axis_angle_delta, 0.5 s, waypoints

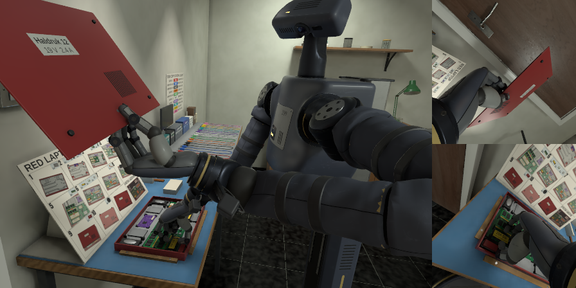R 421 59 16, -3 5 -100, 97 -26 -4, 13, tips 18 27 107, 18 65 108, 7 44 63, -10 42 56, -22 41 51. L 482 321 443, 49 -14 86, -86 3 50, 0, tips 15 -41 123, 21 -54 125, 3 -51 125, -12 -49 117, -28 -53 108. Base. Camera 384 724 522, -11 -95 -29, -99 10 4

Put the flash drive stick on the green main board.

right position: 0.0 0.0 0.5; rotation: -0.88 -0.35 0.33 0.1; gripper: 1.7; thumb: -0.1 -0.2 -0.1; index: -0.1 0.4 0.0; middle: 0.0 -0.1 1.0; ring: 0.0 -0.1 0.8; little: 0.1 -0.2 0.6
left position: 0.0 0.0 0.0; rotation: -0.04 -1.00 0.01 0.1; thumb: 0.1 -3.9 -2.4; index: -0.1 2.4 -1.3; middle: 0.2 1.5 -0.9; ring: 0.0 0.0 0.0
base: 0.0 0.0 0.0
